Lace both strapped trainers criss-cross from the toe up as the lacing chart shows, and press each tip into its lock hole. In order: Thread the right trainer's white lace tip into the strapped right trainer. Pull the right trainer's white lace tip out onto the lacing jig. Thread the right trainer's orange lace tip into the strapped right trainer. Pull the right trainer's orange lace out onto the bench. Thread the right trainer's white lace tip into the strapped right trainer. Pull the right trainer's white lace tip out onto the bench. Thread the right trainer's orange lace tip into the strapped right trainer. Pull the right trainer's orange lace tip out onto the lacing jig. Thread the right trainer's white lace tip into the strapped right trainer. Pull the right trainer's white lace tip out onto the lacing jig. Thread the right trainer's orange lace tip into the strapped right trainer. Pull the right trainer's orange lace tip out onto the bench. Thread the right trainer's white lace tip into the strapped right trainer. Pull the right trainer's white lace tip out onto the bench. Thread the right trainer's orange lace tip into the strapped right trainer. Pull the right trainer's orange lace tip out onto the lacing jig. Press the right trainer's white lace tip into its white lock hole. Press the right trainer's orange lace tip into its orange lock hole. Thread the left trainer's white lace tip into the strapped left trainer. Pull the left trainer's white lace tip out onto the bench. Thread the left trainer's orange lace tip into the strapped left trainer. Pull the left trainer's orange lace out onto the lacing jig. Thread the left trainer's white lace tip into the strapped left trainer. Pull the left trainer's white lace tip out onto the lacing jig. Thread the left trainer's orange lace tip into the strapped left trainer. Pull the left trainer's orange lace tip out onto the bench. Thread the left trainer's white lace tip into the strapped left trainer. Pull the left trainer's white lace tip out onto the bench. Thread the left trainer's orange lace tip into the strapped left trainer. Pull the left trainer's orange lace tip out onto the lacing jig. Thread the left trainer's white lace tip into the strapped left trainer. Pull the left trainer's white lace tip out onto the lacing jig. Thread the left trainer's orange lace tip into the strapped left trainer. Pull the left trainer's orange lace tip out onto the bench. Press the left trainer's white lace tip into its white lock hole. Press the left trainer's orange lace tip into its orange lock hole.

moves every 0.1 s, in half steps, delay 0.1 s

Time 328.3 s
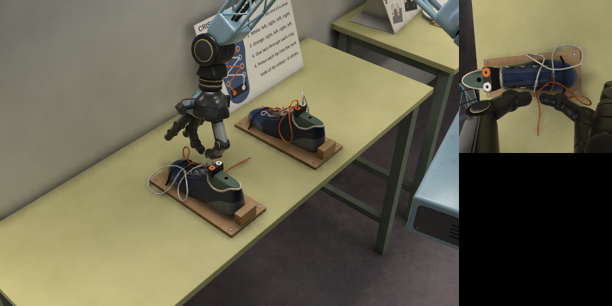C540 R480748548487594468435517574013t500481658i530625657m500517660r470625657e559593552

R500524497477488528500
R497522490484492518500
R497518490490496510500
R496516492e512532514
R496514492
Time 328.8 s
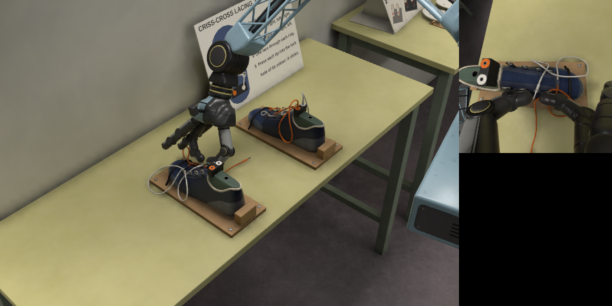C540 R480754547476585453426516565013t500481658i530625657m500517660r470625657e574611566

hold
hold
R498502496m500499500
hold
Rt500501501
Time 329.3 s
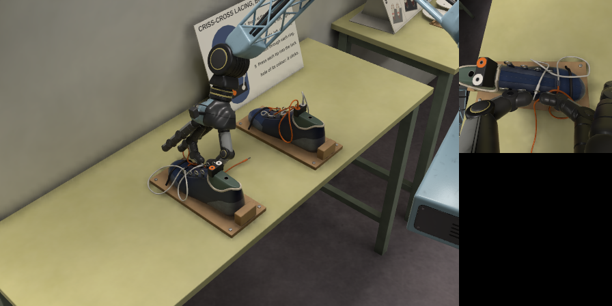C540 R480755546476585453426516566012t500482657i530625657m500517660r470625657e575613567

Rt500504501m500496501
R496500495m500495500
Rt500504500m500495500
Rt500504500m500495500
Rt500504500m500500499
Rt500501500m500500499
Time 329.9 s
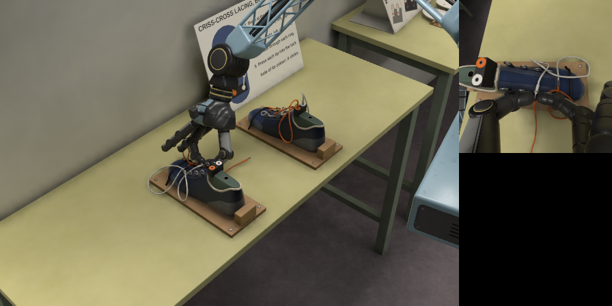C540 R479755546476585453426516566004t500486658i530625657m500512661r470625657e575613567

Rt500504497i500498502m500489494r500498502
Rt500510493i500495505m500479487r500494505
R501500498t500515490i500491507m500472481r500493506
R506498499i500491507r500492506
R509498504t500516489i500492506m500475483r500492506
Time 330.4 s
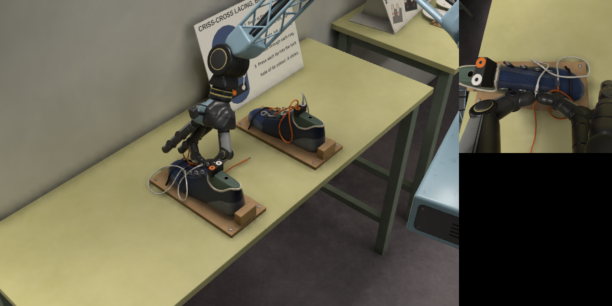C540 R479756546476585453426516566000t500487657i530620661m500510659r470620661e575613567

R514498511t500513492i500492506m500480488r500492506
R521498516503500500500i500492505m500480487r500492505
R524498518504500498500i500492505m500480487r500492505
R526500525512500494500t500511493i500494504m500482489r500492505
R530504527520502490500t500509494i500495503m500485491r500493504
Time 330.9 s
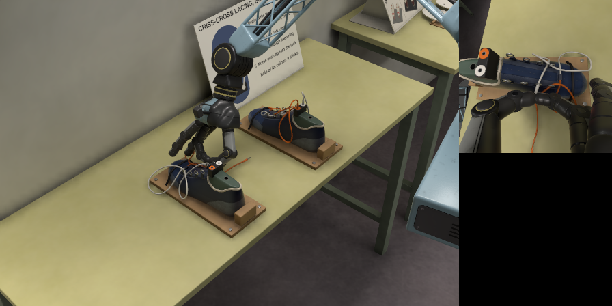C540 R483756548477586454426515566000t500489658i530607670m500507659r470608669e577612568

R532508524525502486500t500507496i500497501m500489494r500496502
R539510522527506488500t500505497i500501499m500493496r500501499
R550510520526514489500t500503498i500506496m500496498r500507496
R562510517526520492500i500509494r500510494
R569510512526524492500i500509494r500509494
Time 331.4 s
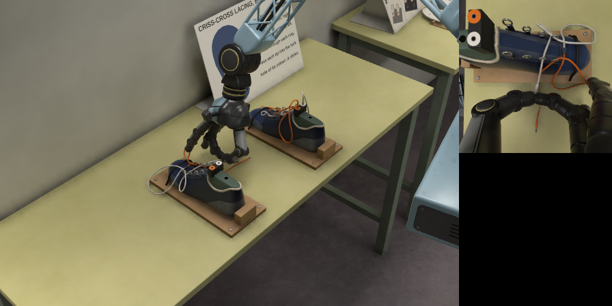C540 R493758555483595473431508572000t500489658i530605671m500506659r470605671e569598560

R571510508523526492500i500508495r500507495
R573510510523526492500r500505496
R574512511522526491500
R573512510523526490500
R568512509523526490500i500501499r500502499
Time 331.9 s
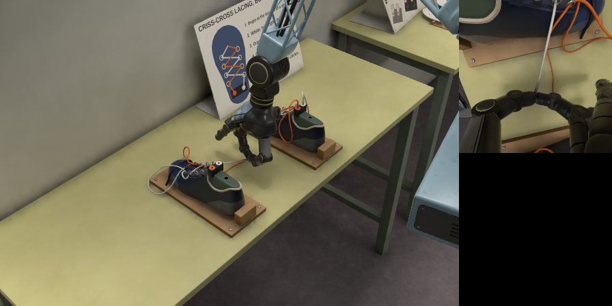C540 R511761559485599496450496586000t500489658i530616664m500506660r470615664e559585547

R560512507521524488500
R546514505518520489500
R514518498512512491500
R484522491506506495500
R467524488
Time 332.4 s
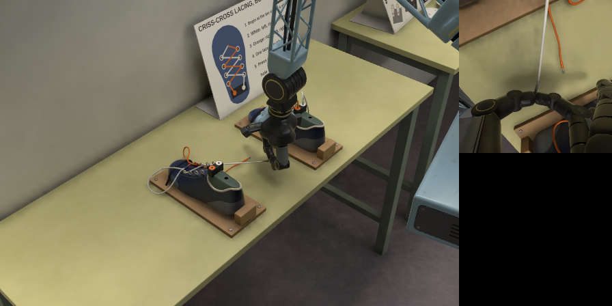C540 R524765560493599513466485593000t500489658i530617663m500506660r470617663e542583531

R464526485
R471526488501500498500
R483526492i500499501r500498501
R492516497i500498502r500497502
Ri500497502r500497502
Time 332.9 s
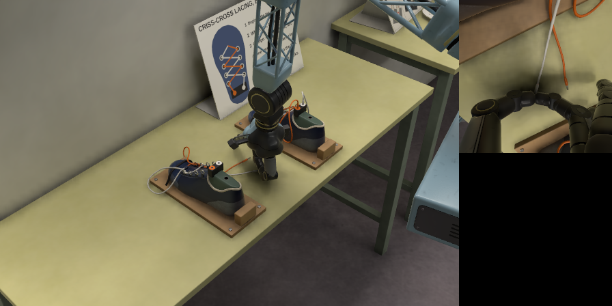C540 R517771558495599514467485593000t500489658i530617663m500506660r470617663e534590525

hold
hold
Rt500503498m500496498
R500500500t500501500m500499500
Rt500499500i500501500m500501500r500501500
hold
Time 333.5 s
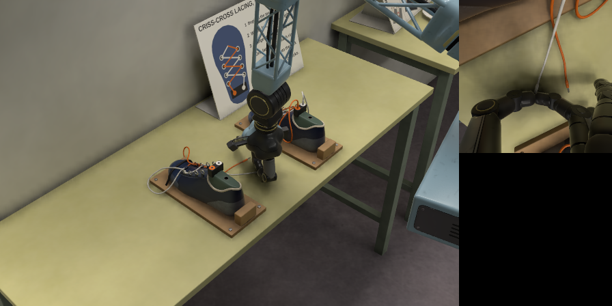C540 R516772557495599515467484593000t500489658i530613666m500506660r470614665e533591525

Rt500498500m500501500
Rm500502500r500499500
Rt500496500m500504500r500501499
Rt500491500i500503497m500508500r500503497
Rt500490500i500506495r500507495
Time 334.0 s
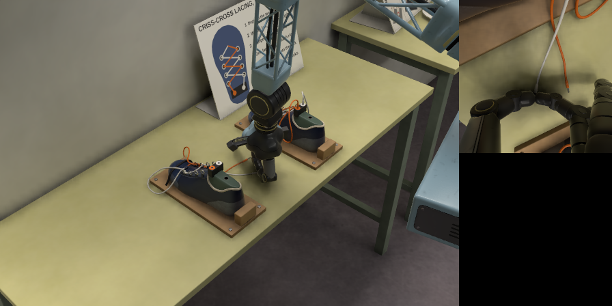C540 R516772557495599515467484593000t500487658i530615666m500509660r470615665e533591525

Rt500491500i500508493r500507494
Rt500493500i500507494m500503500r500506495
Rt500495501i500505496
Rt500497501r500503498
hold
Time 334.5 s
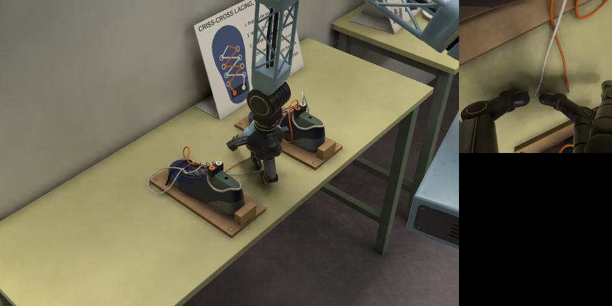C540 R516772558495599514467485593016t500477657i530623658m500516660r470623658e533591525

R500496500t500500502
R499476502500490500500
R498450503500476500500t500502501
R492426507498458499500t500504500r500502498
R491414508496442499500t500504499
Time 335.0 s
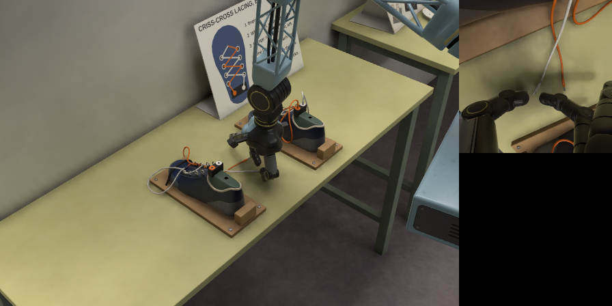C540 R516767558493599514460484590017t500477658i530624657m500517660r470623659e536586525

R490412513494430498500i500500499
R492412514495422496500
R489424512495418496500i500501499r500503497
R487440510497414498500t500501500i500505496
R490464513497410498500i500505496
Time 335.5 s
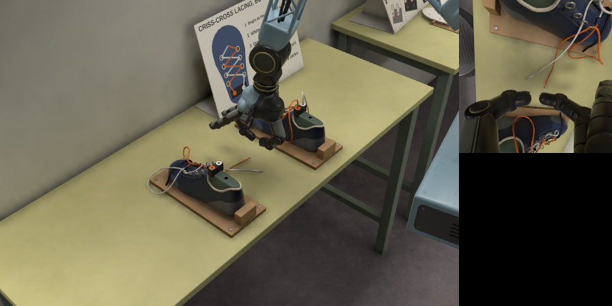C540 R513745560490599506414488549013t500480658i530621661m500517660r470623659e558569534

R492482511498408496500i500503497e586520575
R491494508498406496500e576536575
R491498508498404496500e565542566
R491500508498404499500i500503497e554544555
R492502507498406499500e544544548
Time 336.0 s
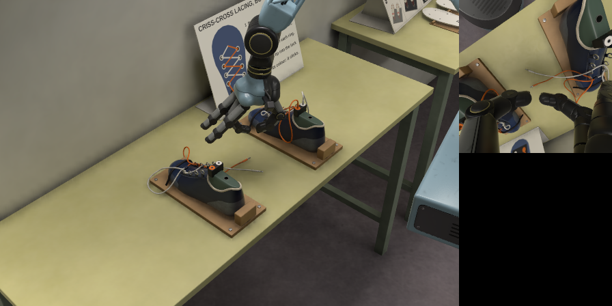C540 R511740562493600498406492468013t500481658i530622659m500517660r470622659e577574551

R491500506501406498500e537540540
R491500506503404500500
R491506506503404500500i500503497
R491512508503404500500
R488526509503406500500
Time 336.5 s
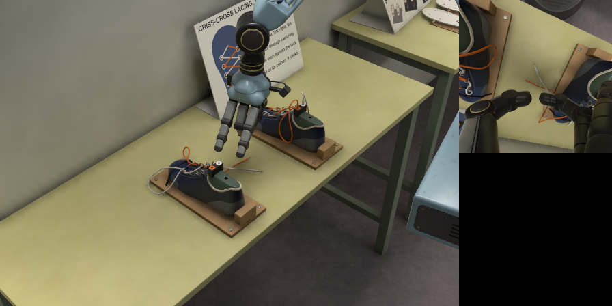C540 R509740564498600495464495407013t500481658i530623659m500517660r470622659e586584561

R488544509503406500500
R486564509503408502500e493576530
R486578509503412502500e491584528
R488582509503426502500
R490578507503442502500
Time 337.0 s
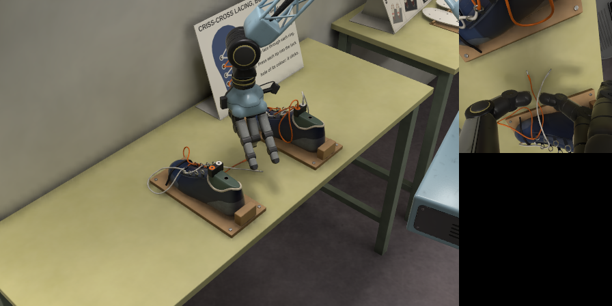C540 R506753567502600497546497411013t500481658i530622659m500517660r470622659e586602568

R494552505502466501500
R499522502502486501500
hold
hold
R500500500
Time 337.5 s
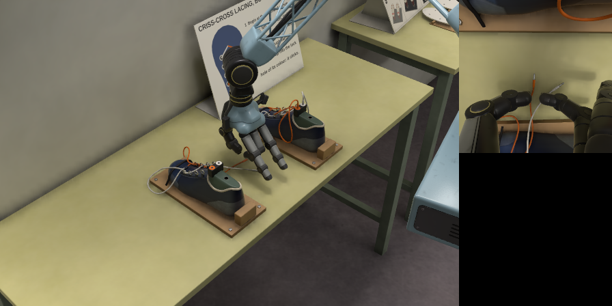C540 R505764568502600499570498428013t500481658i530622659m500517660r470622659e583612570

hold
hold
R500518503499500502500
R502534507
R502540507
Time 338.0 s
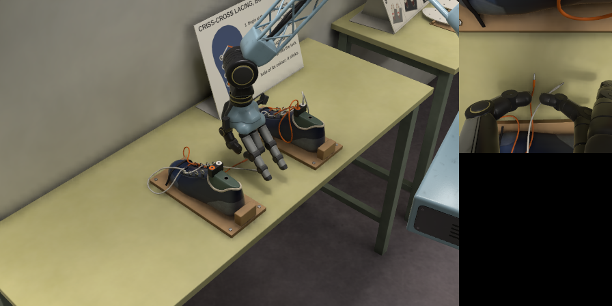C540 R505765568501600499570498428013t500481658i530622659m500517660r470622659e583612570

R501530506
R500522500
R500516500
R500510500
hold
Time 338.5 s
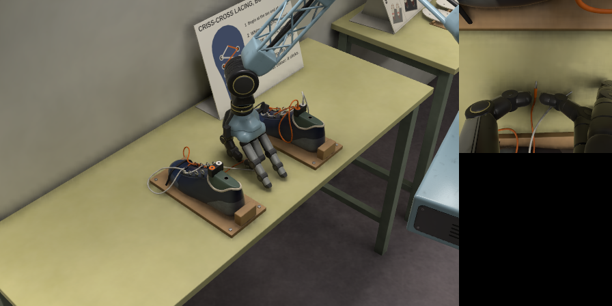C540 R505773570501600499569498428012t500482657i530622659m500517660r470622659e582618571

Rt500499502m500500501
hold
Rt500500501i500502498m500499500r500502498
Rt500502500i500499501m500496498r500499501
Ri500494505m500495498r500494505
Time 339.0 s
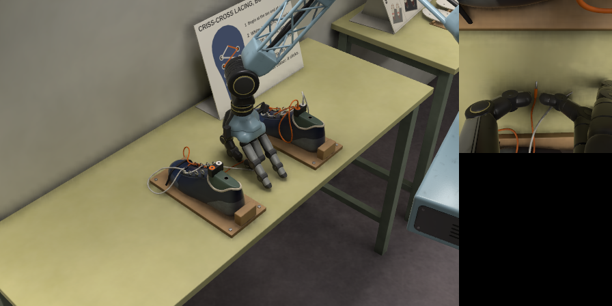C540 R505773570501600499570499428011t500482657i530622659m500516659r470622659e582618571

R501506498i500492506r500492507
Rt500498502i500501499m500503502r500504496e505508504
Ri500506494m500502502r500506494
Rt500501502i500506494m500499502r500507494
Rt500503502m500497501
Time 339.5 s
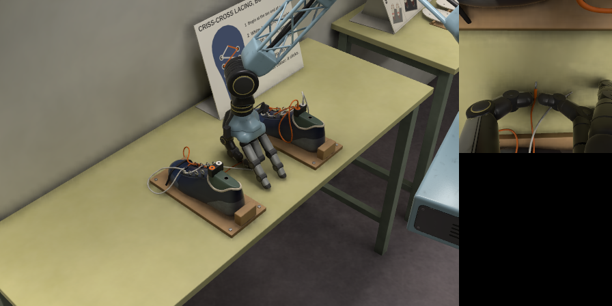C540 R505773569501600498569498428007t500484656i530620661m500514659r470619662e582619571

Rm500496501
Rt500504502m500496501
Rt500503501m500496501
Rt500503501m500496501
Rt500499500m500499499
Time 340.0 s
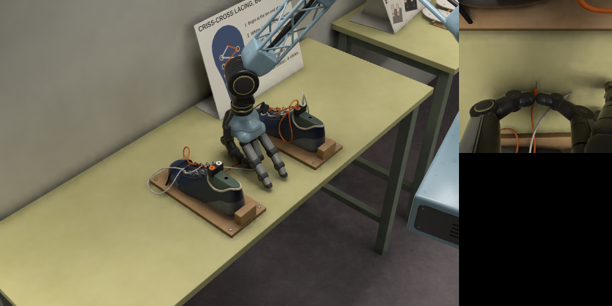C540 R505773570501600499569499428000t500488657i530624656m500510660r470625657e582618571

Rt500501499i500499502m500496497r500498502
Rt500503499i500498502m500494497r500496503
Rt500503499i500495504m500493497r500495504
Rt500504499i500494505
Rm500492496r500494505
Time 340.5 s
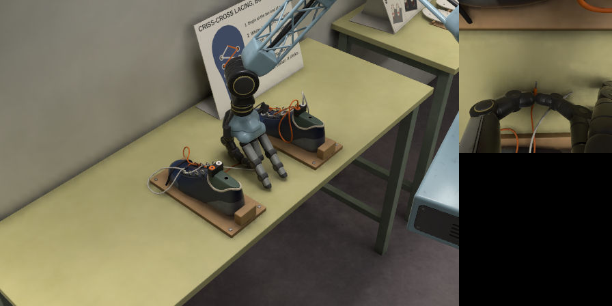C540 R505773570501600499569499428000t500488657i530621660m500509659r470621660e582618571

R501494506500502500500t500505498i500499500r500493505
R501478516499506502500m500491496
R502462531500512503500t500506497m500490495r500496503
R504452545500516503500i500503498m500489494r500497502
R502446557501518506500
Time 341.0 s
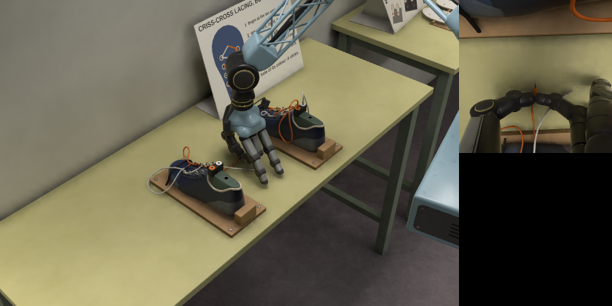C540 R505769573500600499566499425000t500488657i530613667m500508660r470613666e585616572

R502446564501522506500t500508496i500504497m500488493r500497502e544478508
R501444568501524506500e540482507
R502446567501524506500t500509495i500499500m500486492r500497502
R500446567501524506500
R499446562501526506500t500510494i500498501m500484490r500497502
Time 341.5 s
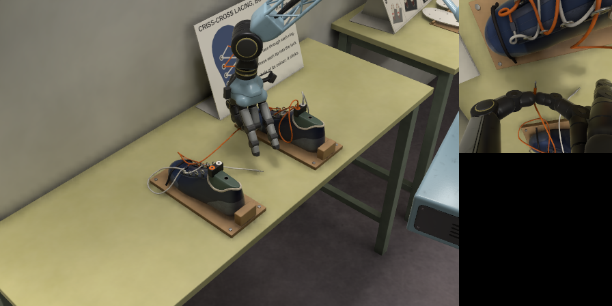C540 R505754589495600500550502414000t500488658i530616665m500508660r470610668e594609573

R491456546502536507500i500494504
R480468520504548508500t500511494i500492505m500483489r500497501
R469482494505554506500e450448470
R465492474506558505500t500512493i500495503m500481488r500498501e421440456
R462500464506558505500i500496502m500480487r500498501e411444448
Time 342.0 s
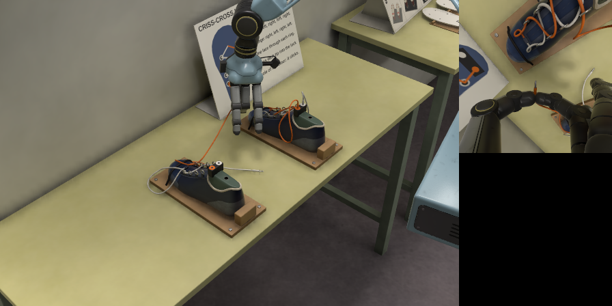C540 R502744598490599505516506401000t500488658i530608670m500508660r470605670e593600570

R462504461506558505500e409454444
R463504460508558503500t500513492i500497502m500479486r500497502e406460439
R462506457509558502500t500514491i500498501m500478485e402466434
R460506453509558502500i500497502r500498502e401474428
R463506452509560502500m500477484r500498501
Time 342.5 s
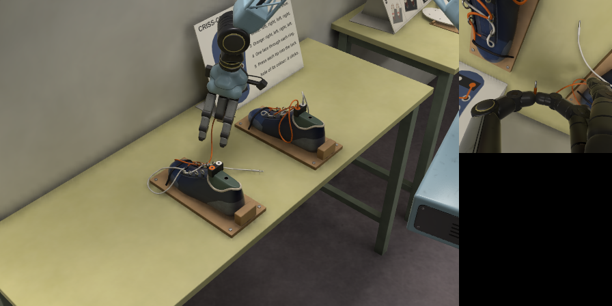C540 R492745588491598516464512408000t500488658i530603672m500508661r470603672e569589555

R462504454509562502500t500515490i500497501m500476483r500497501
R463502452510564500500
R463502450510572497500t500516489i500498501m500475482r500498501
R463500442511582496500i500498501m500474481r500498501
R466498435510590493500e421522426
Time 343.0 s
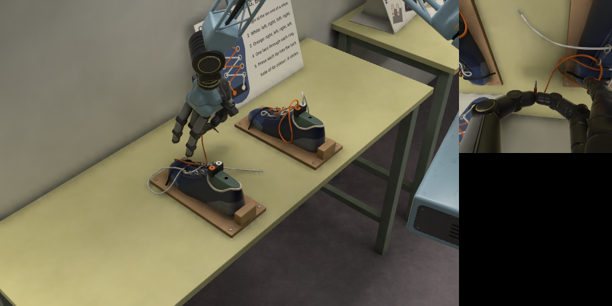C540 R482746576502597526419516444000t500489658i530599674m500508661r470599674e545586535

R470496427510592493500t500517488i500497501m500473480r500497501e431528436
R476496425509590492500
R480500423507582490500
R487504428503564492500i500499501r500499501
R494510438502546494500
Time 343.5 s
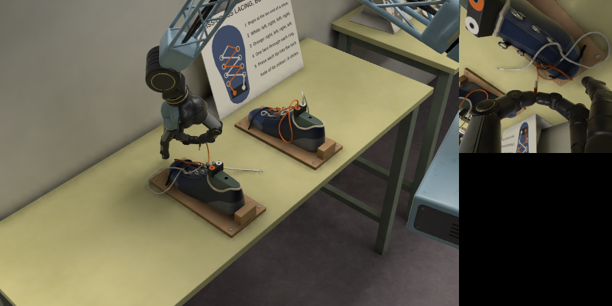C540 R476746558527594522405523521000t500489658i530596675m500508661r470596675e527592518

R500506463501526496500
R501504486
hold
hold
hold
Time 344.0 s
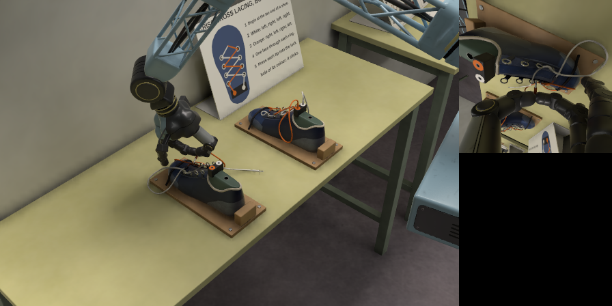C540 R475747549534593516412525541000t500489658i530595676m500508661r470595676e523596514

hold
hold
hold
hold
hold
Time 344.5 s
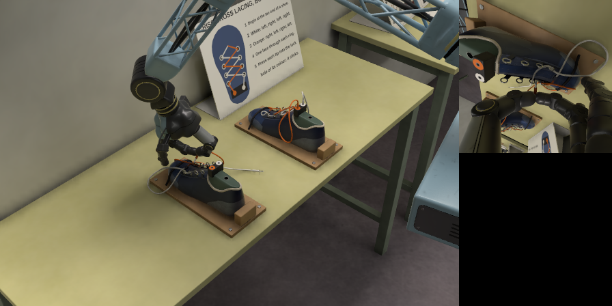C540 R475747549534593516412525541000t500489658i530595676m500508661r470595676e524596514

R496508489
R490518480
R490522480
R494518491
R500510497
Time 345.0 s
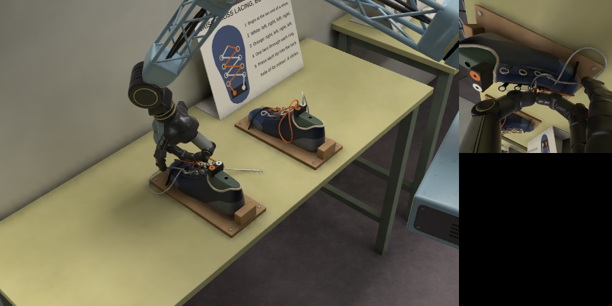C540 R474750546534593516412525541000t500489658i530595676m500508661r470595676e522598513

hold
hold
hold
R500500500
R498500499
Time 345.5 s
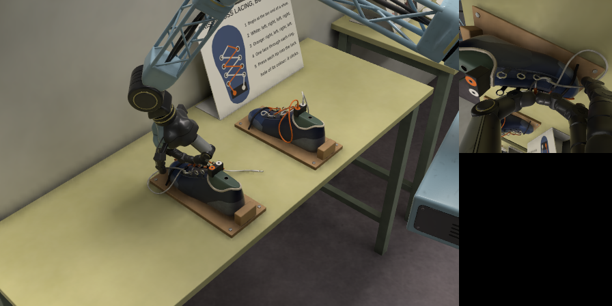C540 R473751545534593516412525541000t500489658i530595676m500508661r470595676e521599513

hold
hold
hold
R498502493
R495504486
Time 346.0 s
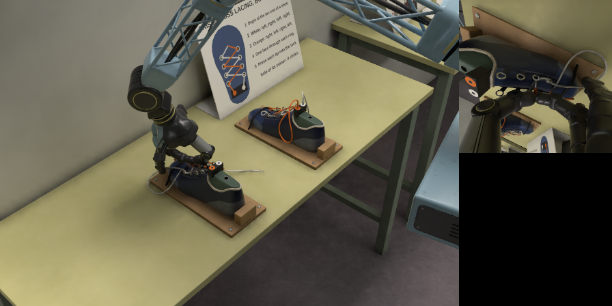C540 R473751545534593516412525541000t500489658i530595676m500508661r470595676e521599513

R493504482
R493504482
R494504485498500503500
R495504486494500505500
R498504493482502514500
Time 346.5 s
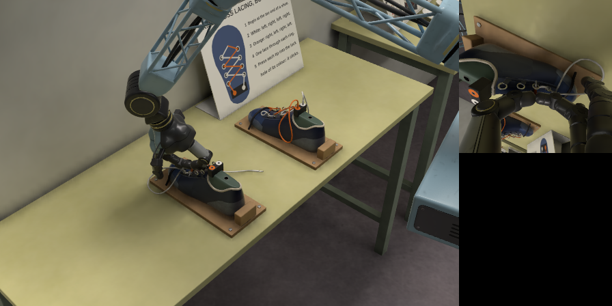C540 R472753541534593516412525541000t500489658i530595676m500508661r470595676e520600511

R501504498474504521500
R505500504480502517500
R502500501
hold
hold
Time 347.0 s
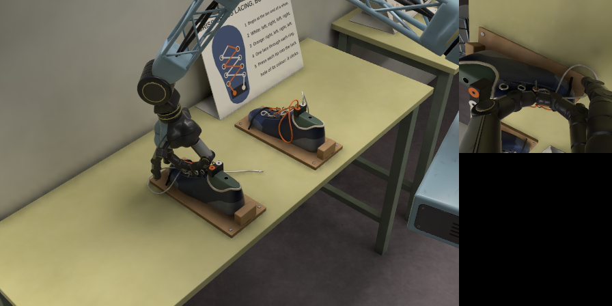C540 R471753540523597502410520538000t500489658i530595676m500508661r470595676e527597521

hold
hold
hold
R502500501
hold
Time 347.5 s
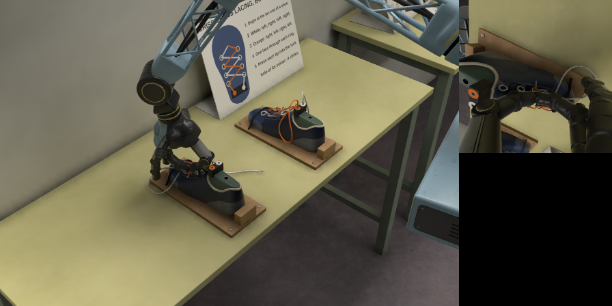C540 R471753540523597502410520538000t500489658i530595676m500508661r470595676e527597521

hold
hold
hold
Rt500512492i500507497m500480486r500507497
Rt500501497i500517491m500495495r500517491
Rt500493500i500522487m500507499r500522487
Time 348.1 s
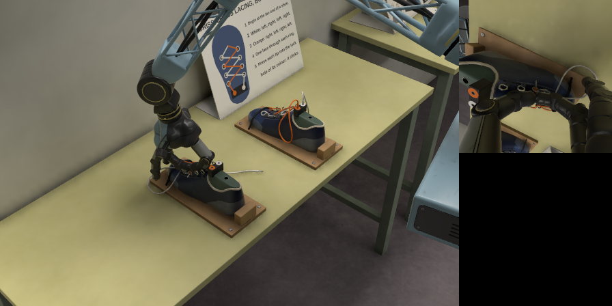C540 R471753540523597502410520538000t500489658i530599675m500508661r470599675e527597521

Rt500492500m500509499
Rt500492501i500512491m500510501r500512491
Rt500493501i500507494m500505501r500507494
Ri500506495r500506495
Rt500496501i500504496r500504496
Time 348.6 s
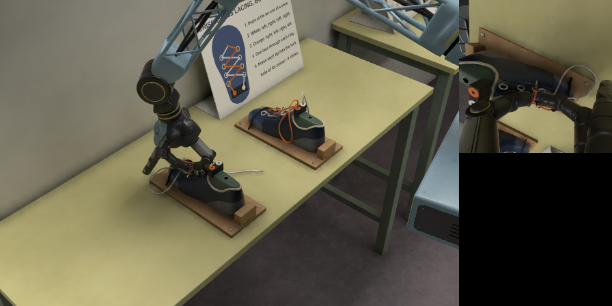C540 R471753540523597502410521538012t500481657i530621661m500517660r470621661e527597521

hold
hold
R501496498m500500501e505496504
R500490497502502501500e506492502
R497482498503504500500
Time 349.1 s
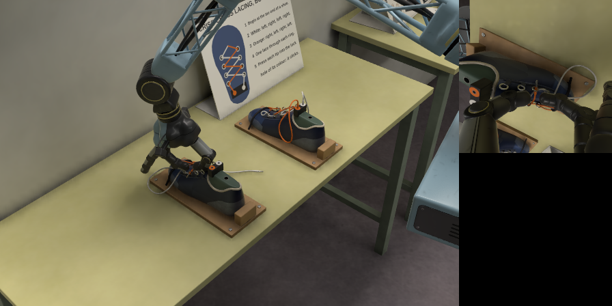C540 R471753540523597502410521539015t500479658i530624657m500517660r470624657e528597522

R492476494506508499500t500501500
R486472485517520498500t500502500
R484474478525532494500t500503500
R488482483519524494500
R495494494
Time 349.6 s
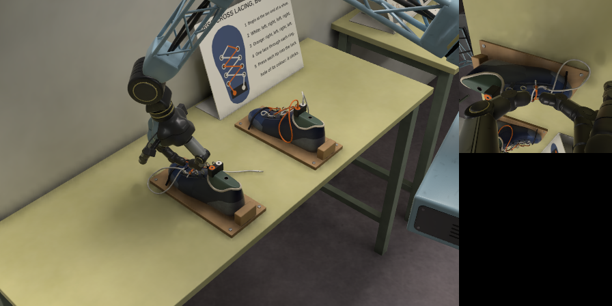C540 R468746537526596510419517555013t500480658i530624657m500517661r470624657e524593513

hold
R500500500500500500500
R498502496504502498500
R498512493516510495500
R498522489529518492500
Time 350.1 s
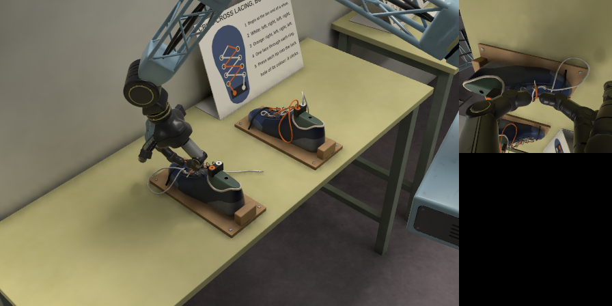C540 R468747537528595512420516558012t500481658i530624657m500517661r470624657e522593509

R495526484534520488500
R495528486534518485500
R499524494526512489500
R503520500515506494500
R508516503
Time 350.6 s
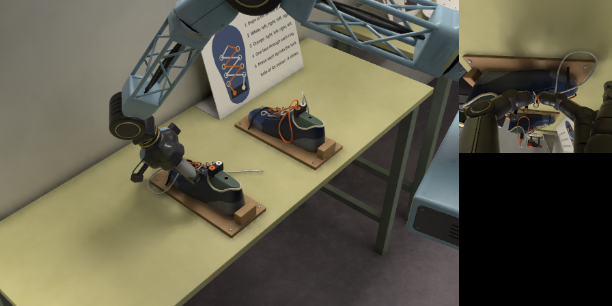C540 R468753534540587530431506572012t500482658i530624657m500517661r470624657e511603492

R508516506
hold
hold
hold
R501500498500502500500
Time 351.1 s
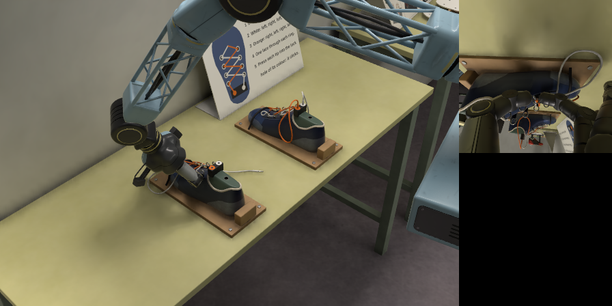C540 R469755535540586531432506573012t500482658i530624657m500517661r470624657e510606491

hold
hold
R502500501t500501500m500498500
R502500504t500504500m500494500
hold
